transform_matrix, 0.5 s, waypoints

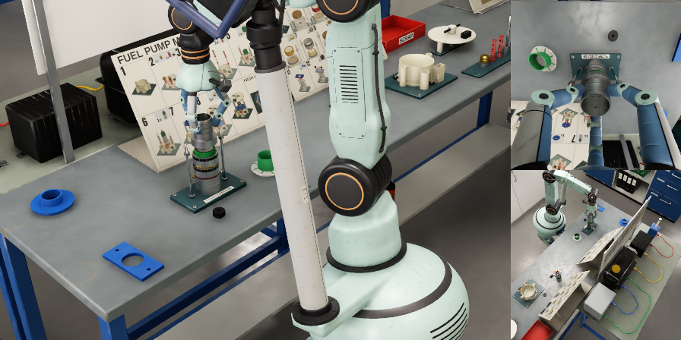R 315 96 183, 0 0 -100, 50 87 0, 37, tips 0 -27 146, 23 13 146, -23 13 146. Base. Camera -821 972 910, 64 -57 -51, -69 -72 -5
matrix: -0.866 0.500 0.000 0.315 0.500 0.866 0.002 0.096 0.001 0.002 -1.000 0.183; gripper: 0.037; thumb: 0.000 -0.027 0.146; index: 0.023 0.013 0.146; middle: -0.023 0.013 0.146
base: 0.000 0.000 0.000

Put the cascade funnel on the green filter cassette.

matrix: -0.866 0.500 0.001 0.317 0.500 0.866 -0.001 0.096 -0.002 0.000 -1.000 0.165; gripper: 0.022; thumb: 0.000 -0.016 0.142; index: 0.012 0.004 0.141; middle: -0.008 0.005 0.139
